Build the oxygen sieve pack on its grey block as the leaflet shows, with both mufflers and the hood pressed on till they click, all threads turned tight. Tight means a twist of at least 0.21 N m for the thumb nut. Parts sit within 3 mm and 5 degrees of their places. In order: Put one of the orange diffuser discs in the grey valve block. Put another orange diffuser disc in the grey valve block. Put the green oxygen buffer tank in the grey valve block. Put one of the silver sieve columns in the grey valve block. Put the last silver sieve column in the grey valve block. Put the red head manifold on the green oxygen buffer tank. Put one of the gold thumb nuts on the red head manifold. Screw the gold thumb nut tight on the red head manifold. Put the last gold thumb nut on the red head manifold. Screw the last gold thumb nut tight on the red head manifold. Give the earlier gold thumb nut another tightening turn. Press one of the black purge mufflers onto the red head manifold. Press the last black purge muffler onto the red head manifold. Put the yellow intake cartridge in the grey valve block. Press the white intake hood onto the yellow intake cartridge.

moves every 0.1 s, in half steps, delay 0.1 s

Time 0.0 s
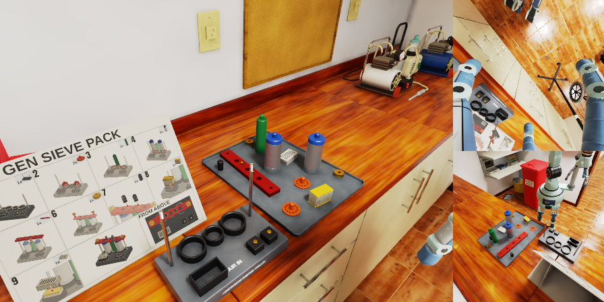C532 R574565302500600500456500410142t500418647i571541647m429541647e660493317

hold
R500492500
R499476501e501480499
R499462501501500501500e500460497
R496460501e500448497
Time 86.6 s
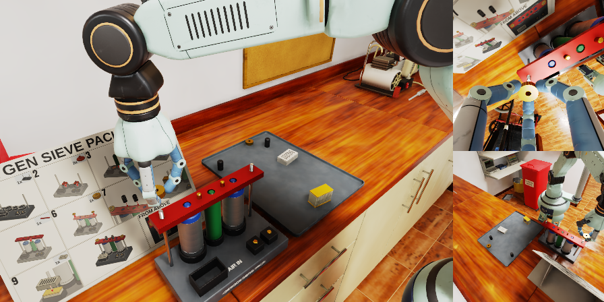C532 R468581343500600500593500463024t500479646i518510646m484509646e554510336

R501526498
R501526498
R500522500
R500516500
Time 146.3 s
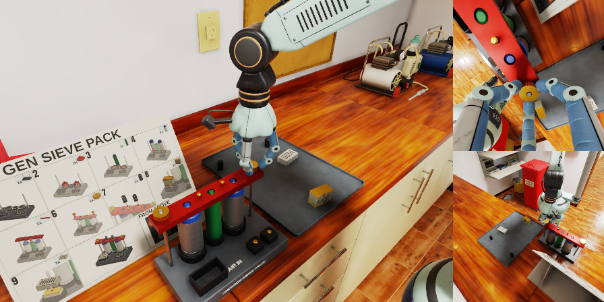C532 R511592378500600500545500590023t500481647i518510646m483511646e583493346

R500500500502610501500
R500500500500608500500
R500500500500608500500i484490491m514488492
R500500500500602500500
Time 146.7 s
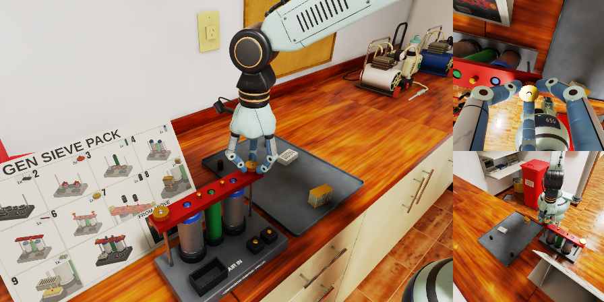C532 R511592378500600500596500528023t500481647i518510646m484510646e583493346

R501500498500564500500
R501500498500522500500
hold
hold
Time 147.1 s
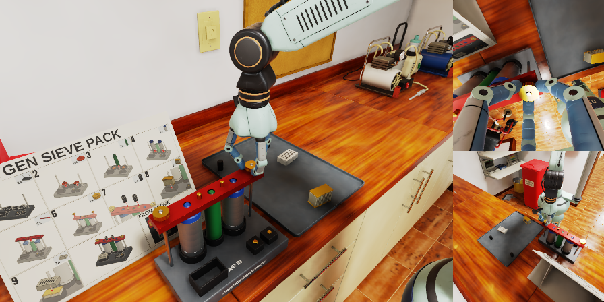C532 R511592378500600500598500479023t500481647i518510646m483510646e583493346

R500500500500498500500t500507497i492495496m507494496
R500500500500488500500t500501500i499500500m500500501
R501500498500450500500t500498500i502501500m498501500
R501500498500412500500t500496500i504502500m497502500
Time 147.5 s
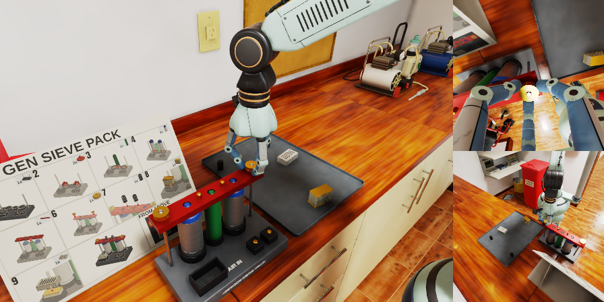C532 R511592378500600500599500488026t500479647i518511647m482510647e583493346

R500500500501396498500t500493499i506502499m495504499
R500500500500390500500i506502500m496503500
R500500500500388500500t500497499i502501500m497502500
R502500501500390500500
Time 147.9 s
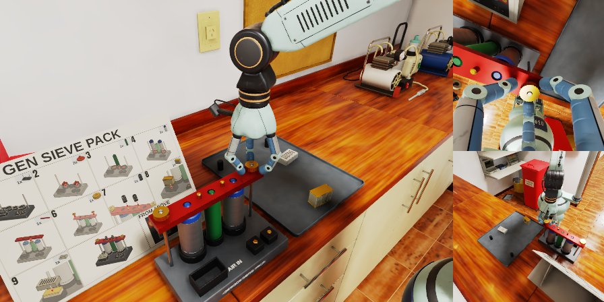C532 R511592378500600500578500562038t500473647i524514646m478513646e583493345

R500500500500390500500t500501500
R499500502500390500500
R499500502499390497500
R500500500499390497500
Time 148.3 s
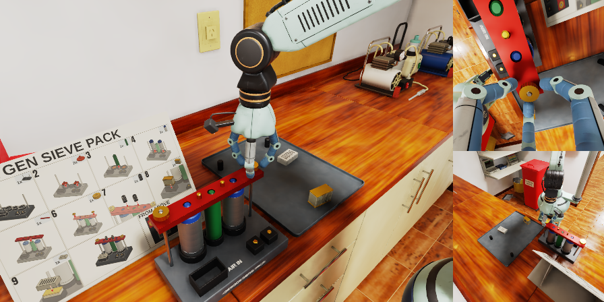C532 R511592378500600500507500600038t500473646i524514646m477513646e584492345

R500500500500390500500
R500500500500390500500
R500500500500388500500
R500500500498390499500
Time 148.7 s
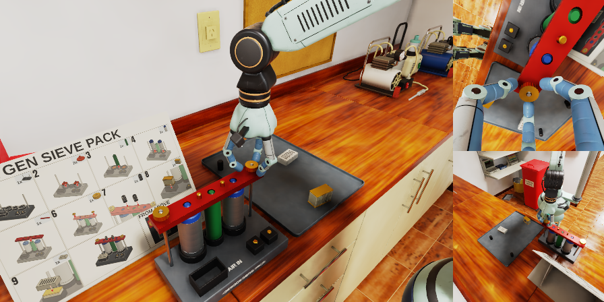C532 R511592378500600500431500572037t500473646i524514646m477514646e583493345

R500500500498390499500
R500500500500390500500
R500500500500390500500
R500500500501390498500
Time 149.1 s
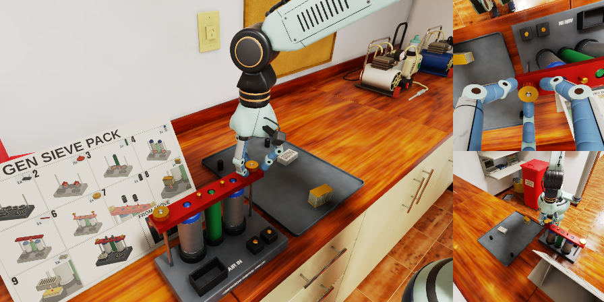C532 R511592378500600500400500498037t500473646i524514646m477514646e583493346

R500500500501390498500
R500500500500390500500
R500500500500392500500
R500500500500392500500
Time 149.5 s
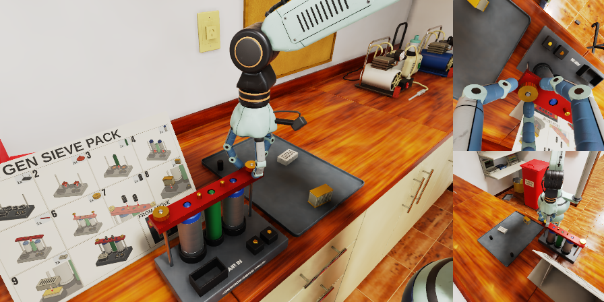C532 R511592378500600500435500424037t500473646i524514646m477514646e583493345

R500500500500388500500
R500500500500388500500
R500500500501390498500
R500500500501392498500
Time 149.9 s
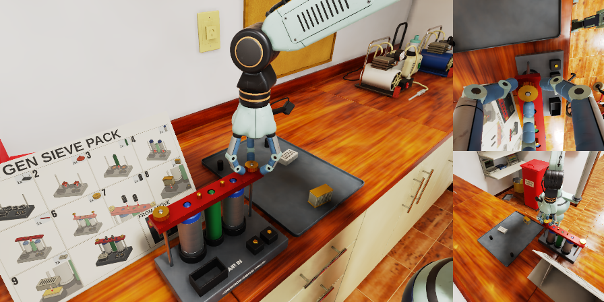C532 R511592378500600500512500401037t500473646i524514646m477514646e583493345

R500500500500390500500
R500500500500398500500
R500500500500436500500
hold
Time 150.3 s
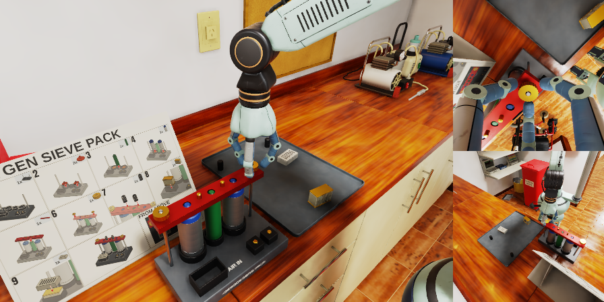C532 R511592378500600500577500437037t500473646i524514646m477514646e583493345

hold
R500500500500500500500
hold
Rt500505500i496498500m504498500
R500500500500502500500
R500500500500504500500t500505500i496498500m504498500
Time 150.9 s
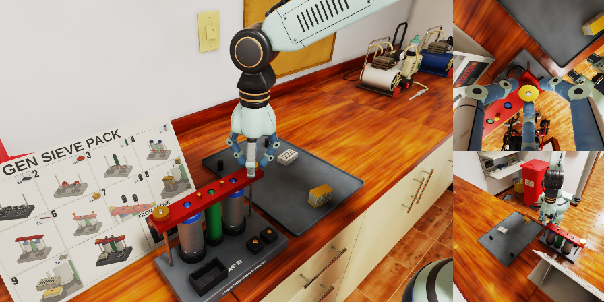C532 R511592378500600500580500440033t500476646i522513646m479513646e583493345

R500500500500506500500t500505500i496498500m504497500
Rt500499500i496498500
R501500498500504500500t500499500i496497500m504497500
R503500499500512500500t500504498i496498498m503498498
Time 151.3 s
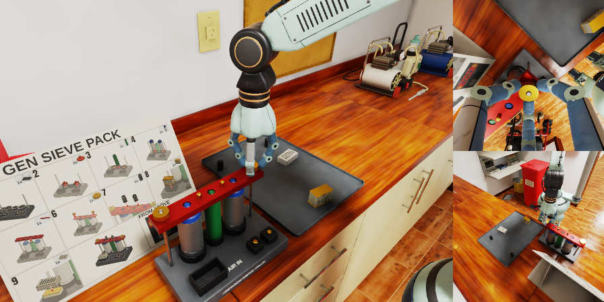C532 R511592378500600500578500437027t500478647i519511647m482511647e583493345

R500500500500548500500t500510496i491495495m508495495
R500500500500588500500t500513495i489495494m510494494
R500500500500606500500i488494494m511493494
R500500500500608500500t500512495i487493494m512492494
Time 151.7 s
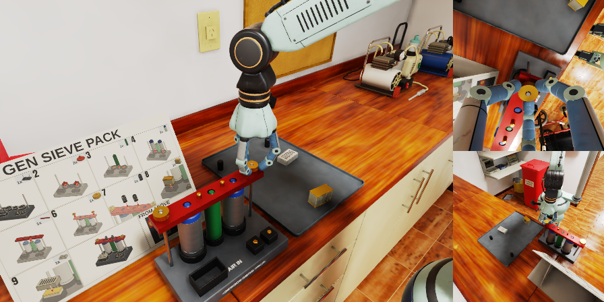C532 R511592378500600500542500409024t500479646i518510646m483510646e583493345

R501500498500610500500t500513495i486492493m514491493
R501500498500610500500t500514494i485492492m515491492
R501500498500610500500
R503500499500610500500
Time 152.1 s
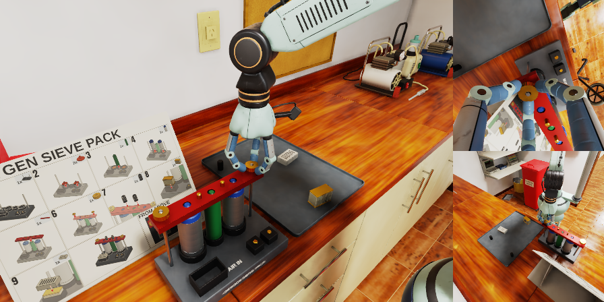C532 R511592378500600500462500407024t500480646i517510646m483510646e583493346

R501500498500610500500
R501500498500608500500
R501500498500610500500
R501500498500610500500
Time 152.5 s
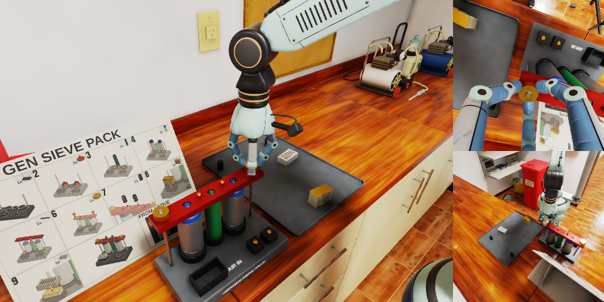C532 R511592379500600500406500465023t500480646i517510646m483510646e583493346

R501500498499610502500i487491493
R501500498501610503500
R501500498500608500500
R501500498500610500500
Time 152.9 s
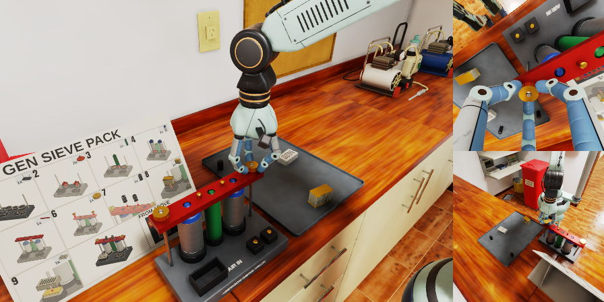C532 R511592379500600500411500546023t500481646i517511646m483510646e583493346

R501500498500610500500
R501500498500608500500
R500500500500608500500
R500500500502610501500i485490492m514489492
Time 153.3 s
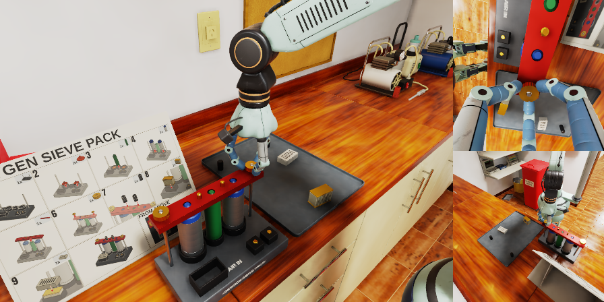C532 R511592378500600500473500596024t500481646i518511646m483511646e583493346

R501500498502610501500
R501500498500610500500
R500500500500610500500
R500500500502610501500
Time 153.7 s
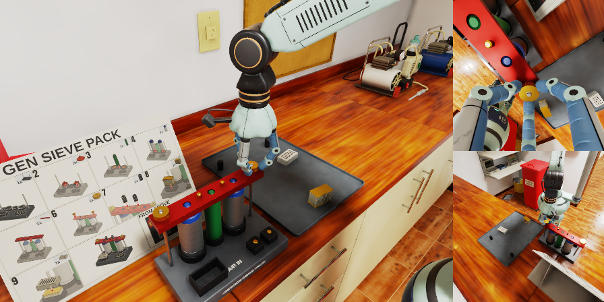C532 R511592378500600500553500585023t500481646i518510646m483510646e583493346

R501500498502608501500
R500500500500608500500
R500500500500610500500
R501500498500602500500
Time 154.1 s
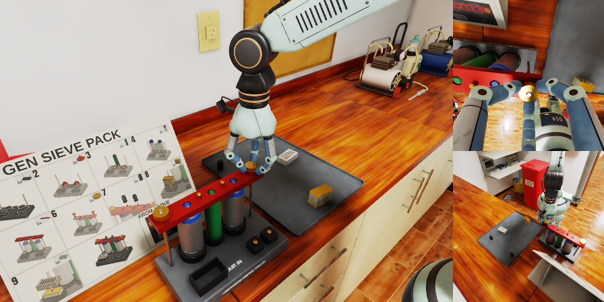C532 R511592378500600500598500518023t500481646i518510646m483510646e583493346

R501500498500564500500
hold
hold
R500500500500500500500
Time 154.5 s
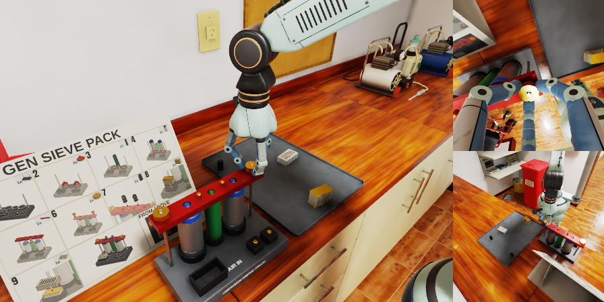C532 R511592378500600500598500480023t500480646i518510646m484510646e583493346

Rt500510496i488493494m510492494
R501500498500498500500t500503499i496498499m504497499
R500500500500488500500t500499500i501500500m499500500
R500500500500452500500t500497500i503501500m497502500
R500500500500412500500t500496500i504502500m496503500
R500500500500394500500
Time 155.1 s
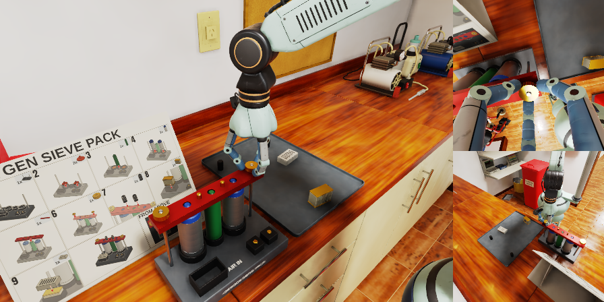C532 R511592378500600500600500496027t500478647i519511646m482510646e583493346

R500500500500390500500
R500500500500390500500t500498500m498501500
R500500500500388500500
R500500500500390500500
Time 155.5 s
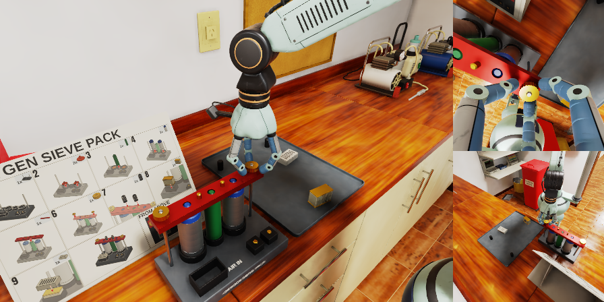C532 R511592378500600500571500570034t500475647i522513647m479513646e583493346

R500500500500390500500m499500500
R500500500500392500500
R500500500498390499500
R500500500499390497500
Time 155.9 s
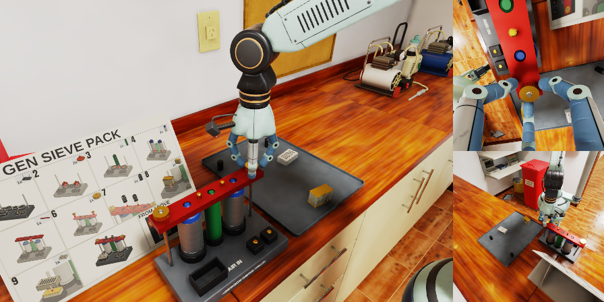C532 R511592378500600500496500600036t500474647i523513647m477513646e583493345

R499500502500390500500
R500500500500390500500
R502500501500392500500
R500500500500388500500
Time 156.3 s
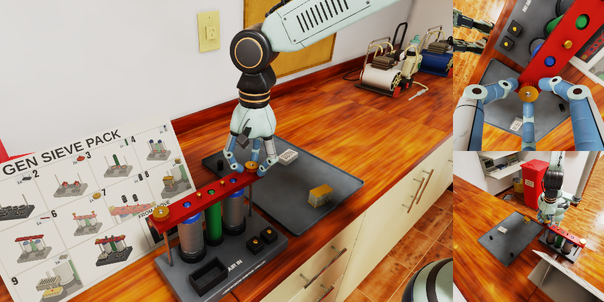C532 R511592378500600500424500565036t500474647i523513647m477513646e583493346

R500500500501390498500
R500500500501392498500
R500500500500390500500
R500500500498390499500
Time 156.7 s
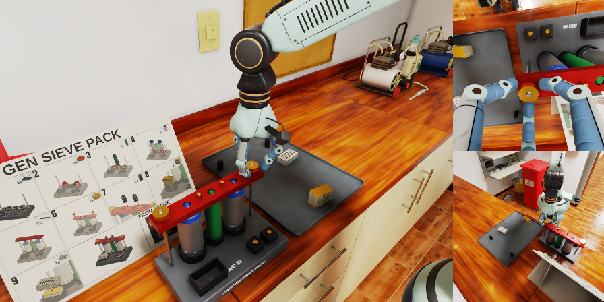C532 R511592378500600500401500487036t500474647i523513647m477513646e583493345

R500500500500390500500
R500500500500390500500
R500500500501390498500
R500500500501392498500
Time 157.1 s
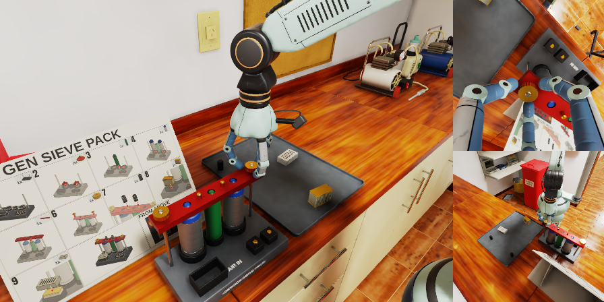C532 R511592378500600500443500418036t500474647i523513647m477513646e583493346

R500500500500390500500
R500500500500390500500
R500500500500390500500
R500500500500392500500
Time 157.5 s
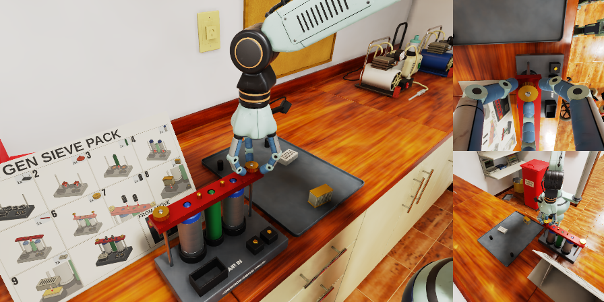C532 R511592378500600500523500403036t500474647i523513647m477513646e583493346

R500500500500398500500
R500500500500436500500
hold
hold
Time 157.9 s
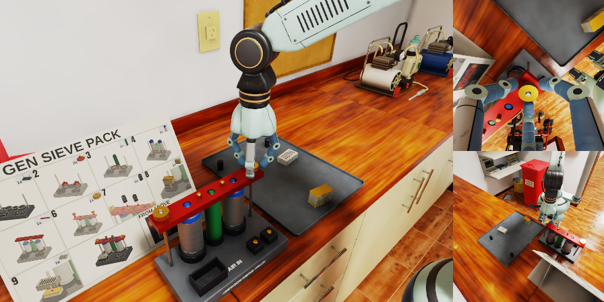C532 R511592378500600500579500439036t500474647i523513647m477513646e583493346

R500500500500500500500
hold
Rt500505500i495498500m504498500
R500500500500502500500
R500500500500504500500t500505500i496498500m504498500
R500500500500506500500t500505500i496497500m504497500
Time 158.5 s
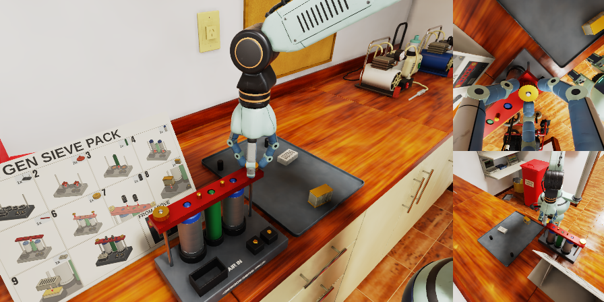C532 R511592378500600500580500440030t500477647i520512647m480512646e583493346

Rt500501500i500499500m504497500
R501500498500504500500m504497500
R501500498500512500500t500509496i490494495m508495496
R500500500500548500500t500516493i481490490m515491491
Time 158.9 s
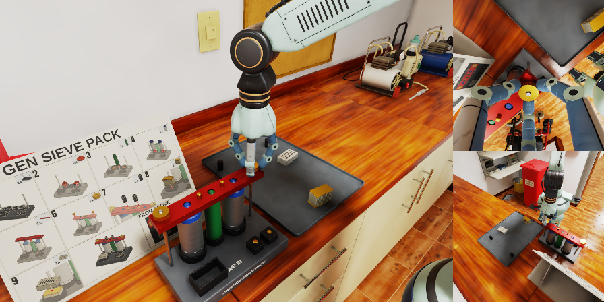C532 R511592378500600500578500437027t500478647i519511647m483510647e583493345

R500500500500584500500t500517492i480490489m516490490
R500500500500600500500t500517492i479490489m517490490
R500500500500604500500t500519491i478488487m519488488
R500500500500606500500t500520490i476486485m522487486
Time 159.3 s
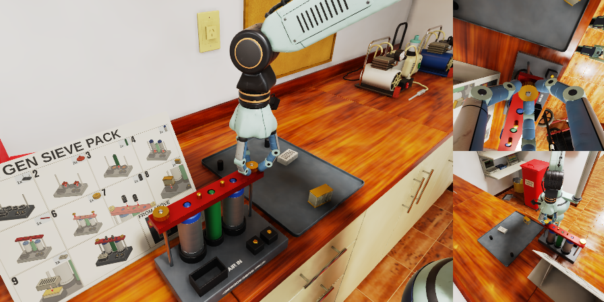C532 R511592378500600500535500406023t500480647i517510646m484510646e583493346

R501500498500606500500t500521489i475486484m523486485
R501500498500604500500
R501500498500606500500
R501498498500606500500
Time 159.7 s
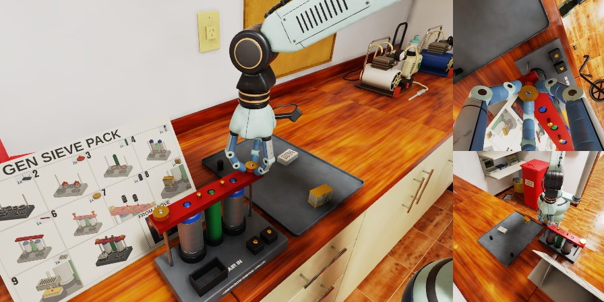C532 R511593379500600500457500410023t500480646i517510646m484510646e583493346

R501498498500606500500
R501500498500606500500
R501500498500606500500
R501498498500606500500
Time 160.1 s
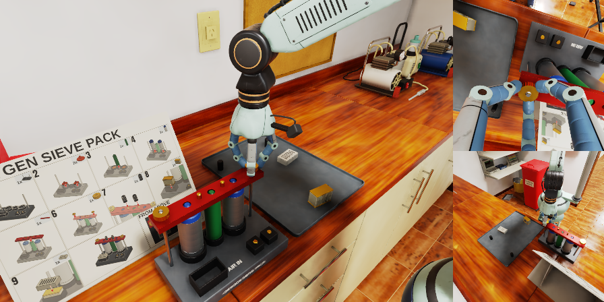C532 R511593379500600500405500468023t500480646i517510646m483510646e583493346

R501498498499604502500
R501500498501604503500i477485485
R501498498500606500500
R501498498500606500500
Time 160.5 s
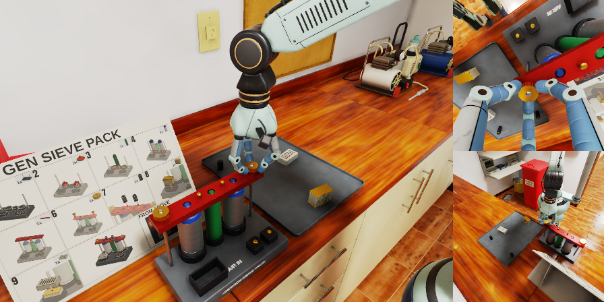C532 R511593379500600500410500544023t500481646i517510646m483510646e583493346

R501498498500604500500
R501498498500604500500
R501498498500602500500
R499498497502582501500
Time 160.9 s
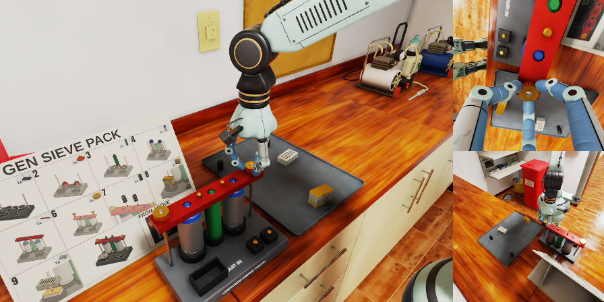C532 R511593379500600500469500595023t500481646i517510646m484510646e583493346

R499498497502562501500
R501498498499552502500
R500498500499552502500
R498498499500550500500t500520490i475486484m522484484
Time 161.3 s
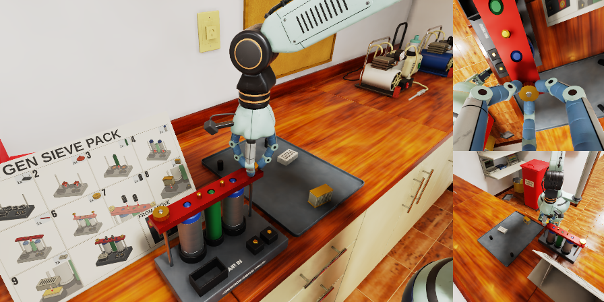C532 R511593378500600500521500598023t500481646i518509646m484511646e583493346

R498498499500550500500
R498498499500552500500
R498498499500552500500
R500498500500550500500
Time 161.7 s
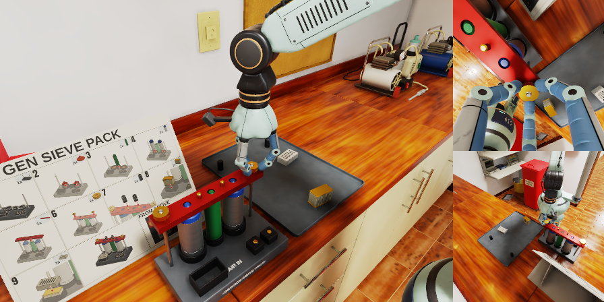C532 R511593378500600500556500583023t500481646i518509646m485511646e583493346

R500498500500548500500i474488485m521482485
R498498499502544501500
R498498499502534501500
R500498500500522500500i472489484m520481485
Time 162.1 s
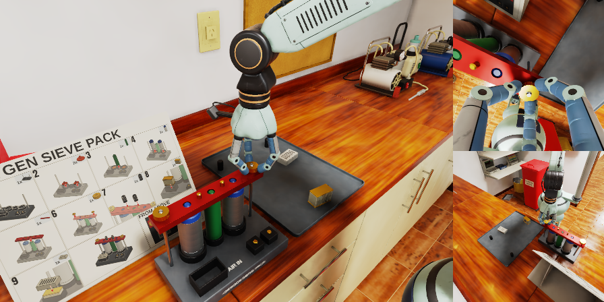C532 R511593378500600500582500558023t500481646i519508646m485511646e583493346

R500498500500514500500
R500498500500512500500
R500498500500512500500
R500498500500512500500
